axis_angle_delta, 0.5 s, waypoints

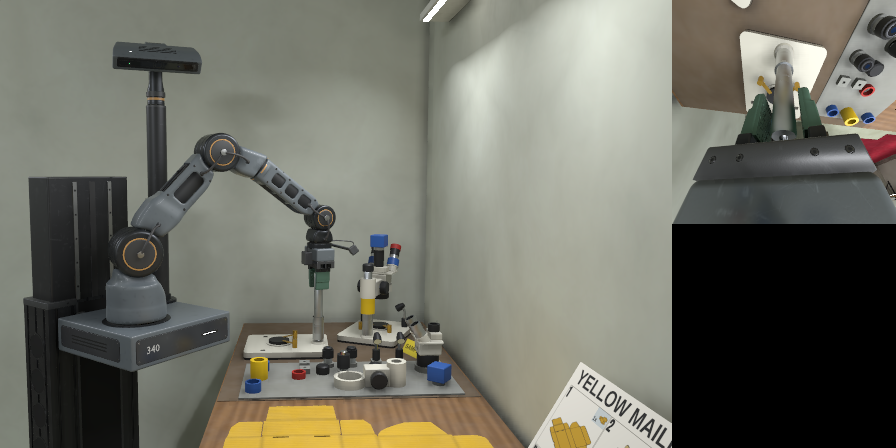R 280 444 990, -1 0 -100, 86 -51 0, 34. Base. Camera 1277 -910 1306, -57 82 -9, 82 57 1

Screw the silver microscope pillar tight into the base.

position: 0.0 0.0 -0.1; rotation: 0.01 0.00 1.00 66.5
base: 0.0 0.0 0.0
